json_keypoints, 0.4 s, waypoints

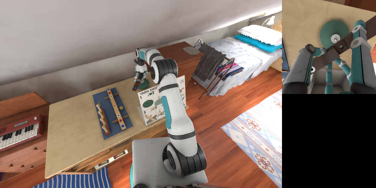R 756 119 153, 5 -1 -100, -39 -92 -1, 30, tips 0 -25 146, 99 -32 141, 12 18 145, -12 18 145, -89 -30 145. Base. Camera 19 182 828, 61 -5 -79, -8 -100 0
{"arm": {"points": [750.4, 120.2, 273.2, 766.0, 142.2, 153.7, 746.5, 96.4, 153.1], "thumb": [0.0, -24.8, 145.7], "index": [98.7, -32.2, 140.9], "middle": [11.9, 18.5, 144.7], "ring": [-12.1, 18.4, 145.1], "little": [-89.4, -29.6, 145.2]}, "base": [0.0, 0.0, 0.000]}

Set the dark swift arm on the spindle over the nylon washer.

{"arm": {"points": [747.2, 120.6, 245.2, 763.1, 135.2, 125.9, 749.1, 103.3, 125.2], "thumb": [0.0, 6.2, 124.7], "index": [99.7, -32.6, 140.4], "middle": [14.9, -4.6, 133.7], "ring": [-14.1, -8.7, 132.1], "little": [-89.5, -29.0, 145.2]}, "base": [0.1, -0.1, 0.000]}
